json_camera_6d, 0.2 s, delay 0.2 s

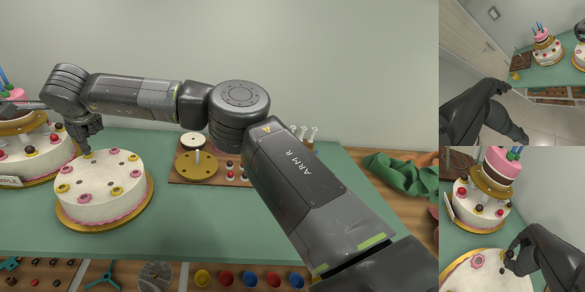R -351 3 560, -9 80 59, -51 -55 66, 8, tips 15 30 124, 15 62 125, 7 44 65, -10 41 58, -21 41 52. L -538 45 64, -8 80 59, 57 53 -63, 96, tips 15 12 123, 21 -106 124, 4 -106 125, -13 -107 122, -28 -104 102. Base. Head -35 30. Camera 475, 8 -80 -59
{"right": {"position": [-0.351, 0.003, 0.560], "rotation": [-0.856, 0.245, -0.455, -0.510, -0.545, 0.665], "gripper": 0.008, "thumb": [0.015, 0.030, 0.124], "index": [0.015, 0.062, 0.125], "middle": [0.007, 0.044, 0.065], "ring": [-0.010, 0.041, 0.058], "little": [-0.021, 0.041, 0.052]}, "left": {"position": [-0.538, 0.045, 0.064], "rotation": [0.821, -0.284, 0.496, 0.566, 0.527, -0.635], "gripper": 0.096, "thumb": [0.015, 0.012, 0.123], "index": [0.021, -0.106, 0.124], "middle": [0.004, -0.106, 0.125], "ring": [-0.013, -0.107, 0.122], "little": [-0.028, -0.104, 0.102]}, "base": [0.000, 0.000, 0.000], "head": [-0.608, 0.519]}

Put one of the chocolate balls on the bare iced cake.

{"right": {"position": [-0.353, 0.010, 0.565], "rotation": [-0.856, 0.245, -0.456, -0.510, -0.546, 0.665], "gripper": 0.010, "thumb": [0.015, 0.028, 0.124], "index": [0.015, 0.064, 0.126], "middle": [0.007, 0.044, 0.064], "ring": [-0.010, 0.041, 0.058], "little": [-0.021, 0.041, 0.053]}, "left": {"position": [-0.538, 0.045, 0.064], "rotation": [0.821, -0.284, 0.496, 0.566, 0.526, -0.635], "gripper": 0.096, "thumb": [0.015, 0.012, 0.123], "index": [0.021, -0.106, 0.124], "middle": [0.004, -0.106, 0.125], "ring": [-0.013, -0.107, 0.122], "little": [-0.028, -0.104, 0.102]}, "base": [0.000, 0.000, 0.000], "head": [-0.608, 0.519]}
